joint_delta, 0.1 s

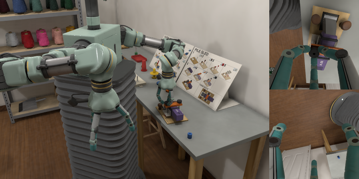R joints 7 100 5 115 -116 119 75, 327 -485 290, 0 0 -100, 0 100 0, 142, tips 0 -82 147, 71 41 147, -71 41 147. L joints 73 30 -86 124 -144 115 131, 379 95 99, 0 0 -100, 23 97 0, 25, tips 0 20 146, 18 -9 147, -19 -11 147. Torso joints 416. Base. Camera 648 -1017 732, -34 83 -44, 93 37 -3

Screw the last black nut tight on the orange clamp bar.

R499500500500500500500500 L510500487499512484446482t500490495i484507491m517510491 B500500500
